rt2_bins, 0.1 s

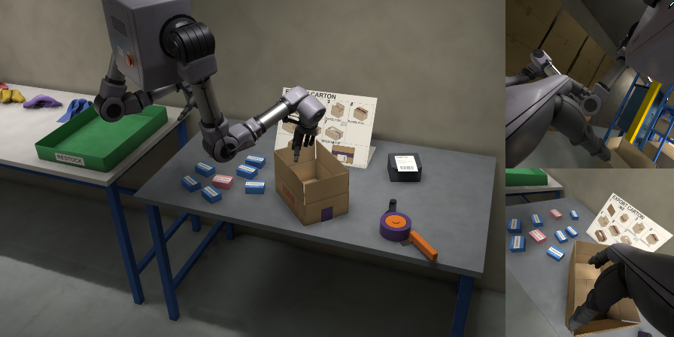R 402 -179 1050, -27 -2 -96, 57 80 -17, 96, tips 15 -12 123, 26 104 125, 5 107 126, -11 40 66, -27 37 60. L 111 15 1224, -75 -64 -18, -53 74 -42, 96, tips 15 12 123, 26 -104 125, 5 -107 125, -16 -107 121, -40 -102 103. Base. Camera -534 -1542 2043, 41 74 -54, 85 -52 -7

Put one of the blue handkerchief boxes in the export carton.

0 128 128 128 128 128 128 0 128 128 128 128 128 128 128 128 128 128 128 128 128 128 128 128 128 128 128 128 128 0 128 128 128 128 128 128 128 128 128 128 128 128 128 128 128 138 137 139
